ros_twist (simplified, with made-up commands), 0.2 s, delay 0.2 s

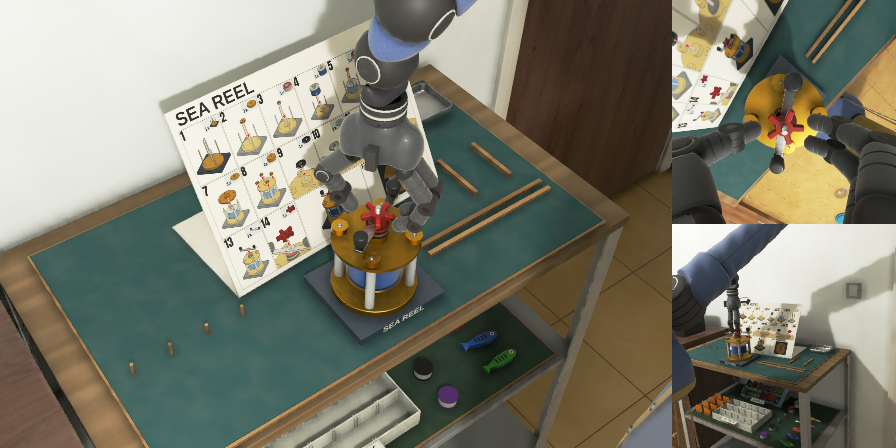R 620 -46 179, 0 0 -100, -90 -44 0, 54, tips 0 -39 164, 15 37 165, -15 37 165. Base. Camera 54 594 1039, 49 -49 -72, -70 -72 1

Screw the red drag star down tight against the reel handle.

twist: {linear: {x: -0.002, y: 0.003, z: -0.014}, angular: {x: 0.00, y: 0.00, z: 0.00}}
gripper: {position: 0.044}
thumb: {thumb_x: 0.000, thumb_y: 0.011, thumb_z: -0.020}
index: {index_x: 0.000, index_y: -0.014, index_z: -0.001}
middle: {middle_x: 0.000, middle_y: -0.014, middle_z: -0.001}
cmd_vel: {linear: {x: 0.000, y: 0.000}, angular: {z: 0.00}}
